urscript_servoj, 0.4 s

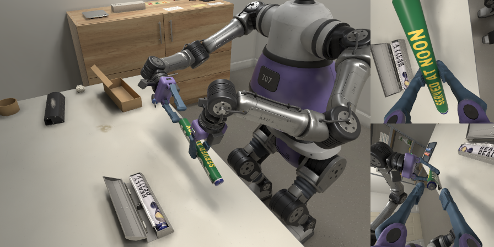R joints 66 2 -51 52 106 -61 -166, 616 124 202, 0 94 -34, 22 -33 -92, 36. L joints 63 33 -41 74 71 -97 -61, 617 254 143, 12 -34 -93, -99 -5 -11, 15. Torso joints 146. Camera 929 844 669, -36 -76 -54, -90 44 -3
servoj([1.1535, 0.0273, -0.8840, 0.9143, 1.8499, -1.0577, -2.8970]) # right
rq_move(163) # right
servoj([1.0952, 0.5771, -0.7094, 1.2833, 1.2472, -1.6990, -1.0642]) # left
rq_move(216) # left
set_torso([0.146])

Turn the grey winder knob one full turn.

servoj([1.1575, -0.0257, -0.8862, 0.8596, 1.8368, -1.0411, -2.9158]) # right
rq_move(189) # right
rq_move(254) # left
